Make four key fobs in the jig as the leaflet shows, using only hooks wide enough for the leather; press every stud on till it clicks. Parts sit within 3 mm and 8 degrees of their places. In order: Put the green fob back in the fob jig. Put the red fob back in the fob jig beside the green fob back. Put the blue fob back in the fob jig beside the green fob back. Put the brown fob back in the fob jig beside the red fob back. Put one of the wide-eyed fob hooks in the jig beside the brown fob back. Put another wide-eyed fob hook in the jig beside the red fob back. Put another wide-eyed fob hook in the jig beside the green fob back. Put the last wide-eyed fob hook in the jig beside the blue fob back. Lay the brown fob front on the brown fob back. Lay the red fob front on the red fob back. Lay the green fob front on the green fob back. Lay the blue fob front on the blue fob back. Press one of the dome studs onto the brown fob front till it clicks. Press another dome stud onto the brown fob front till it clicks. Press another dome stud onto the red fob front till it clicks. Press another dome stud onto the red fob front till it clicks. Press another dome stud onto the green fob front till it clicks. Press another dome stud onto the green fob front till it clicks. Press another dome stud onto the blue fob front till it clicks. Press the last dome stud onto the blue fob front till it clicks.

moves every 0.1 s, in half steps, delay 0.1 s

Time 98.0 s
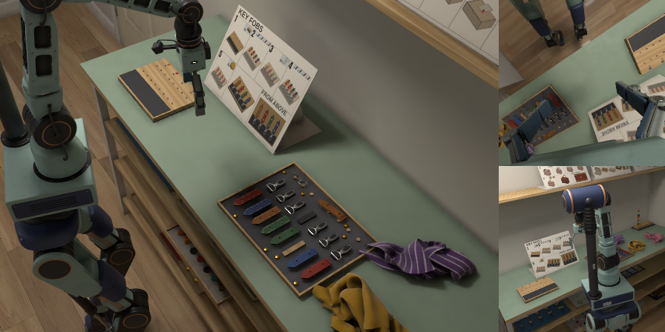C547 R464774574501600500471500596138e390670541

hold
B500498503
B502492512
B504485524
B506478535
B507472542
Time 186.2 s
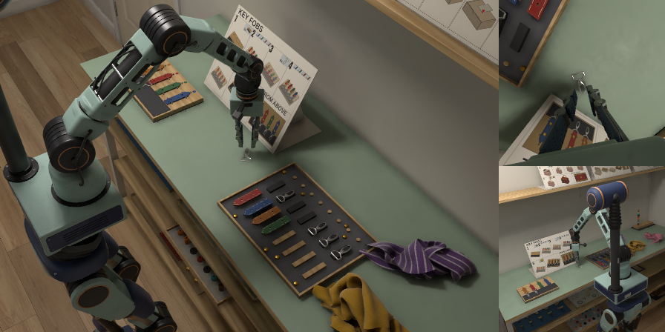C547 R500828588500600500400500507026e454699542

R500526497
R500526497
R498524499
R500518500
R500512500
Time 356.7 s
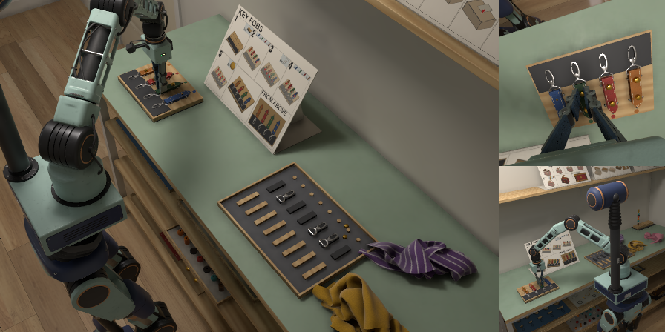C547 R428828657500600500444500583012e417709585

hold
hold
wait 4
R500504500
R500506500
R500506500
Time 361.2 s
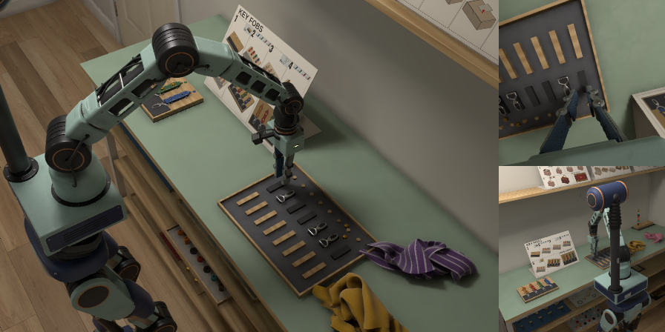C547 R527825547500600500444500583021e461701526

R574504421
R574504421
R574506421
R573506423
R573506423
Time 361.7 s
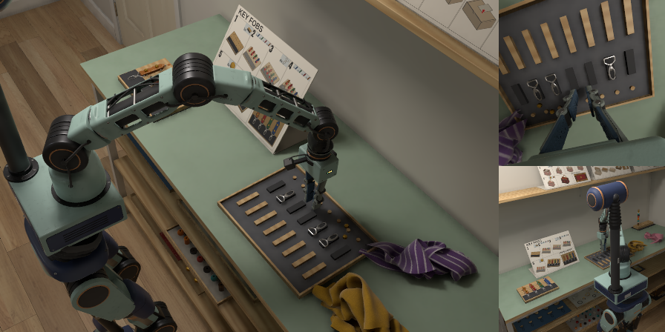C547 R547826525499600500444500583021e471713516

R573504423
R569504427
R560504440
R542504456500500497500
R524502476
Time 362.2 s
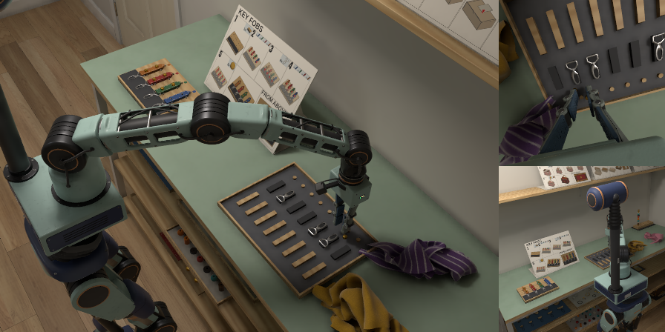C547 R565827505499600500445500583021e480734508

R513500490
R505500497
hold
hold
hold
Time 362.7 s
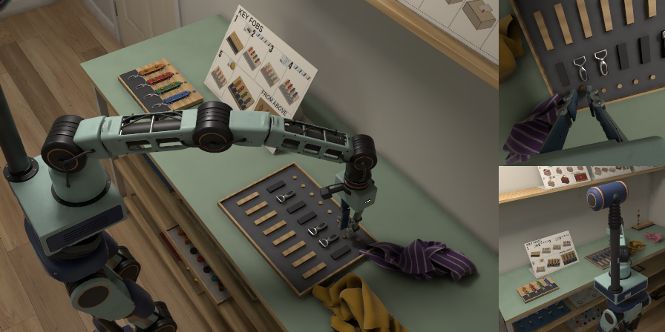C547 R567827503500600500444500583021e481740506

R498504499
R497508498
R495514496
R497518498
R498520499
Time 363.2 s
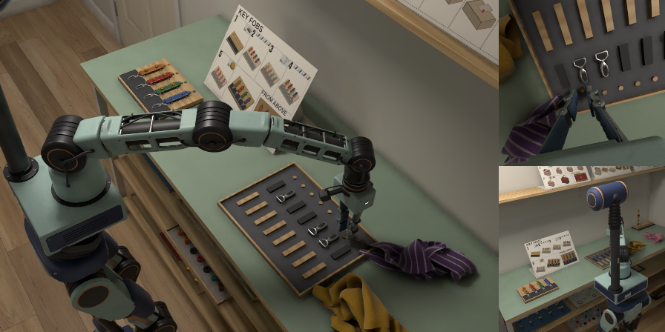C547 R566830503500600500444500583021e481739506

R501520498
R501516498
R500510500
R499506502
hold
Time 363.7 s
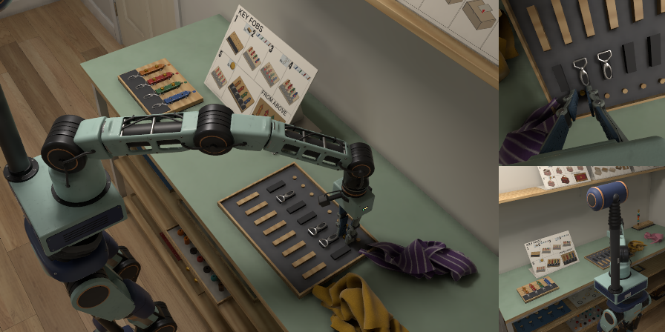C547 R566834502500600500444500583021e481741506

hold
hold
R500502500500500500486
hold
hold
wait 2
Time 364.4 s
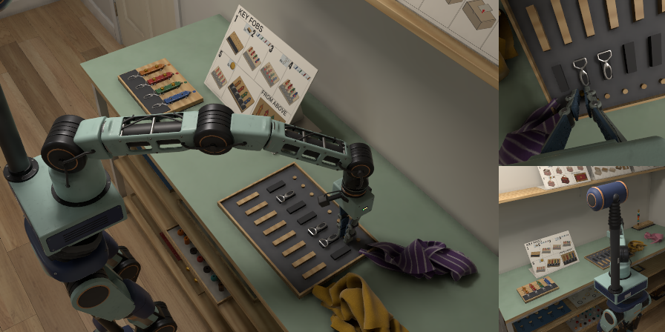C547 R566834503500600500445501583012e481741506

R500500500500500500495
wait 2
R500492500
R500482500
R500470500
R500464500
R500468500
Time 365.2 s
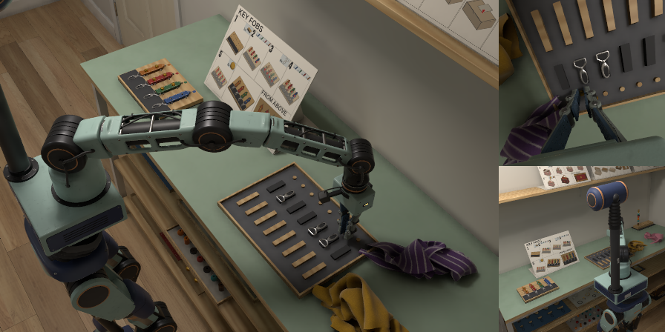C547 R566829503501600500445501583012e481739506

R500478500
R502488501
hold
R500500500
hold
hold
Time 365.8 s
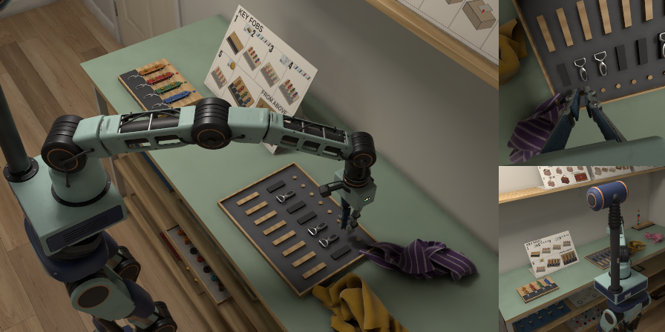C547 R566825503500600500445501583012e480737506

R494498508
R485498519
R468498538
R451498556
R438494573
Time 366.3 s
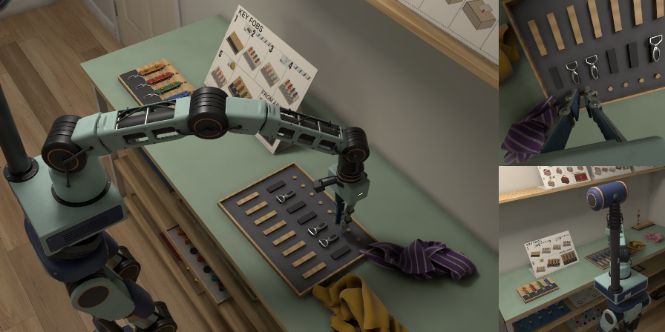C547 R561825508501600500445501583012e478730508

R432494581e469428524
R430496583e469440527
R430496583
R428496586
R428494586
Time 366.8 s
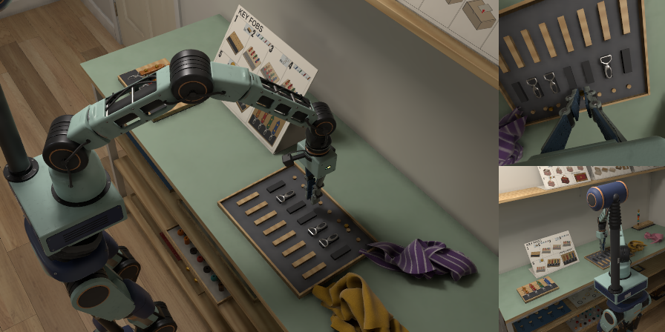C547 R543824531501600499444501583012e469711516

R430496583
R430496583
R430496583
R429496584
R429496584
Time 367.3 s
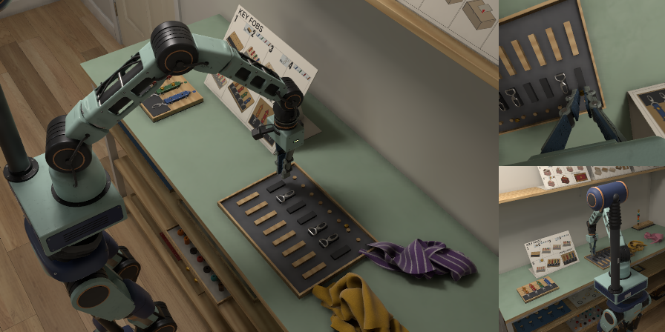C547 R524823554501600500444501583012e460700527

R430496583
R430496583
R432496584
R431496585
R429496584500500503500
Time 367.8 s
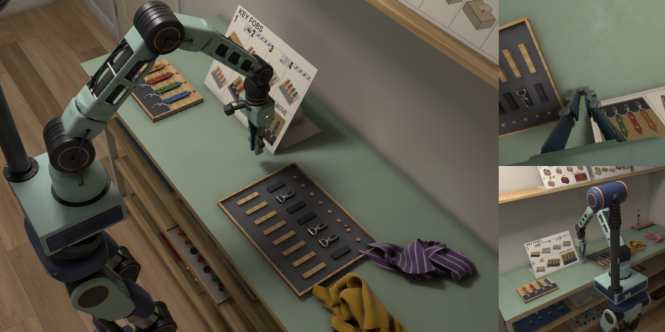C547 R505822578501600500444501583012e451695539

R429496584
R430498583
R430498583
R429496584
R429496584
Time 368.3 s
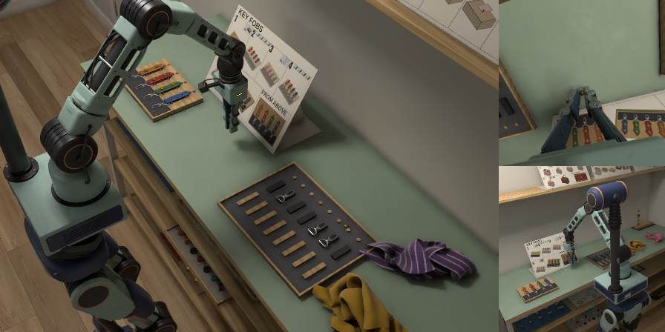C547 R486821601500600500444500583012e443694551

R431496585
R431496585
R429498584
R429498584
R429496587e474518543
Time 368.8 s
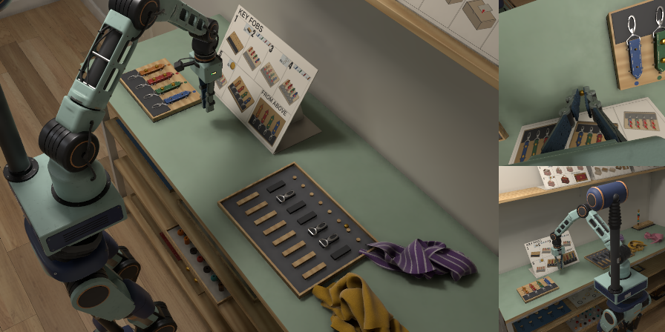C547 R467820624500600500444500583012e435696563

R431496585e474522543
R434498581e474524543
R439504572e475526542
R448510561e479528537
R465514541e486522527
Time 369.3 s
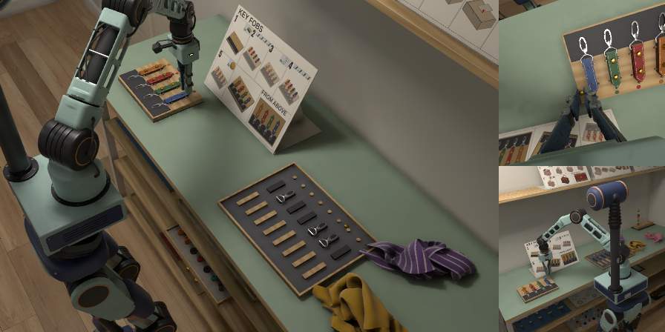C547 R450820646500600500444500583012e427702575

R482514524e493516515
R494510508e499508507
Re502502501
hold
hold
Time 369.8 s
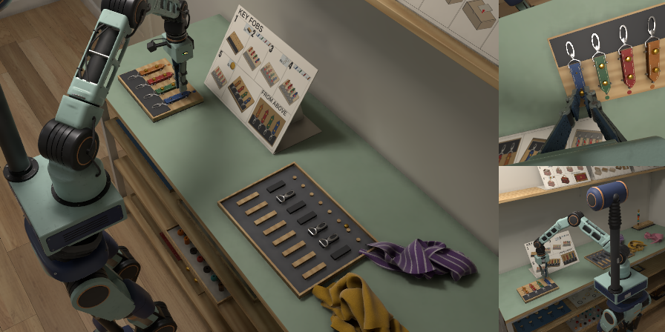C547 R446822650500600500444500583012e425706579

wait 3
R500506500
R500512500
R498518499498500499500
R500520497
R498520499
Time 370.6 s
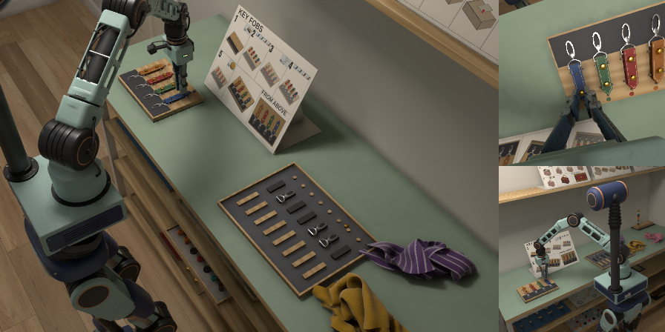C547 R446825650500600500444500583012e425707580

R500518500
R500514500
R500510500
R500510500
R500508500500500500500
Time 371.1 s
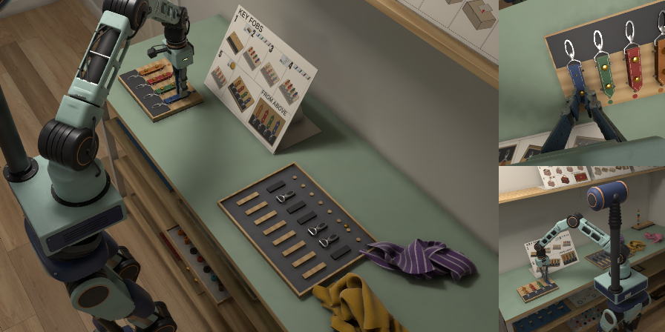C547 R446828650500600500444500583012e426709581

R500502500
R500494500
R500492500
hold
hold
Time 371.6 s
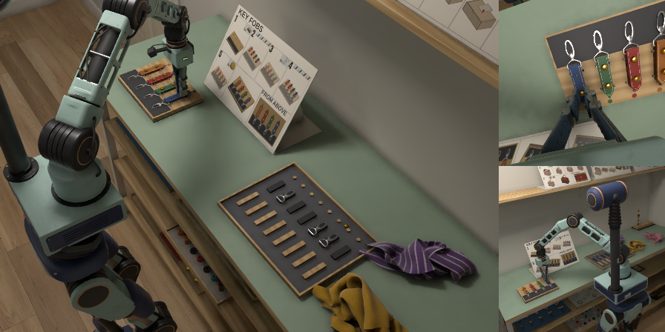C547 R446827650500600500444500583012e425708581

hold
hold
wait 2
R500504500
R498508499
hold
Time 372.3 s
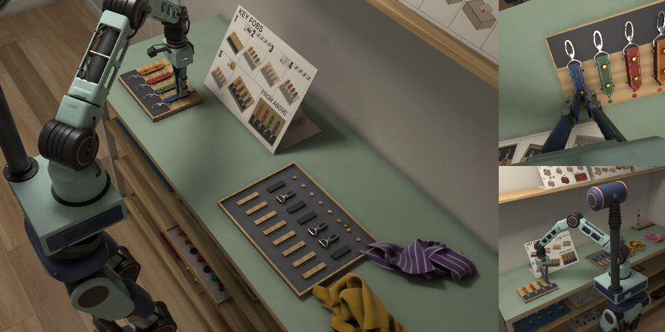C547 R446828650500600500444500583012e425708581

R500500500500500500514
R500500500500500500509
hold
hold
hold
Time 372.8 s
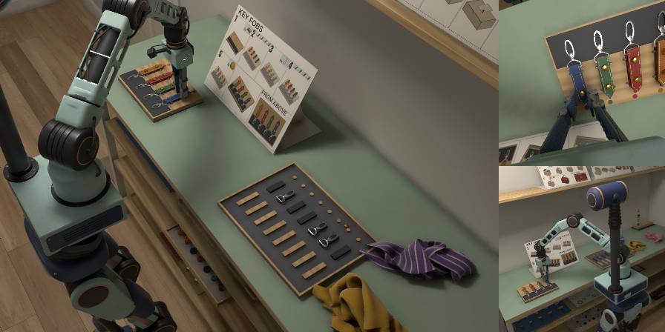C547 R446828650500600500444500583021e425709581

hold
R500492500
R502478497
R511462489500502500500
R524458473500506500503
R545472452500512500500
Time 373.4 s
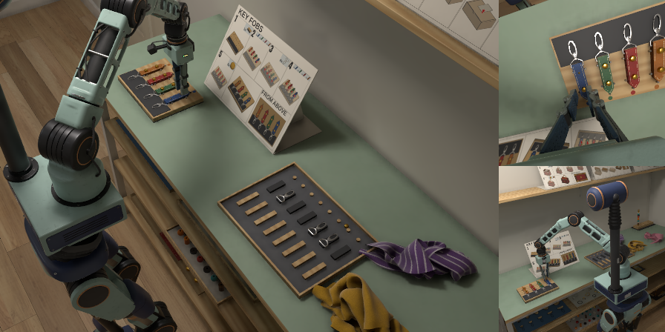C547 R447822648500600500445500584021e425706579

R562492434500518500500
R572502424499522502496
R573504420499526502500
R574504418500528500500
R574504418500528500500
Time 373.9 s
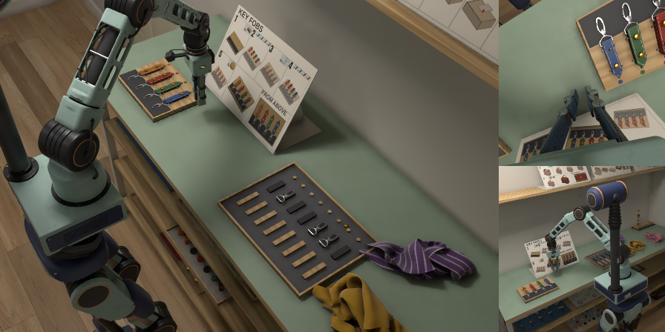C547 R464821629500600500463500593020e431698569

R574504418498528499500
R574504418498528499500
R574504418500528500500
R574504418500528500500
R574506418498528499500
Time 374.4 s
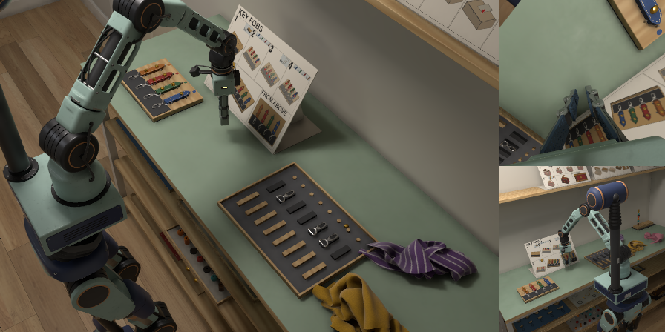C547 R484822606500600501488499599020e438695559

R570506420497528500500
R574506418499530502500e537506466
R574504418500528500500e537508463
R574504418500528497500
R573504420498528499500
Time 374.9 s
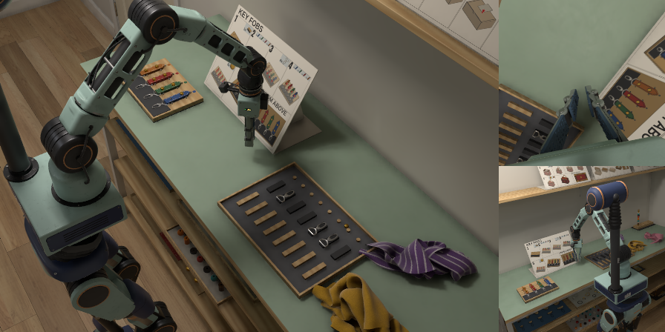C547 R504823584500600500515500599020e447696550

R574506418500528500500
R576506420500528500500
R574506418498528499500
R572504421498526499500
R573504420501526498500
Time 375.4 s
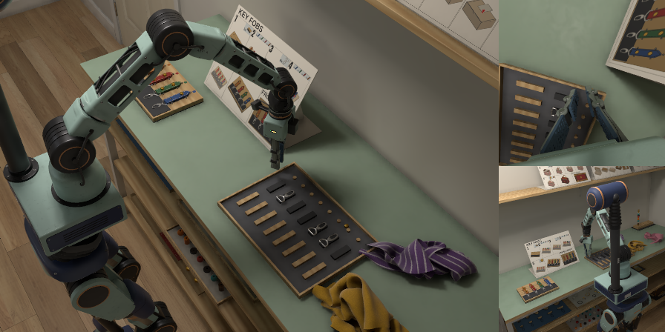C547 R524825562500600500541501591020e456701542

R574504418501528498500
R574506418498528499500
R573506420498528499500
R574506421501528498500
R575506417501528498500
